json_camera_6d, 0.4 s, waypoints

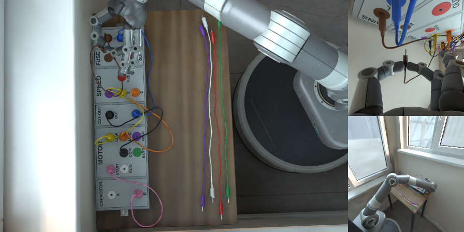R -201 -193 1270, -56 74 36, 75 64 -15, 4, tips 0 -16 159, 30 94 176, 0 12 161, -30 95 176. Base. Camera 1373, -1 -12 -99
{"arm": {"position": [-0.201, -0.193, 1.270], "rotation": [0.347, -0.187, 0.919, 0.751, 0.642, -0.153], "gripper": 0.004, "thumb": [0.000, -0.016, 0.159], "index": [0.030, 0.094, 0.176], "middle": [0.000, 0.012, 0.161], "ring": [-0.030, 0.095, 0.176]}, "base": [0.000, 0.000, 0.000]}

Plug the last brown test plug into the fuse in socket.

{"arm": {"position": [-0.200, -0.192, 1.273], "rotation": [0.345, -0.190, 0.919, 0.751, 0.644, -0.149], "gripper": 0.000, "thumb": [0.000, -0.006, 0.153], "index": [0.030, 0.092, 0.177], "middle": [0.000, -0.002, 0.153], "ring": [-0.030, 0.092, 0.178]}, "base": [0.000, 0.000, 0.000]}
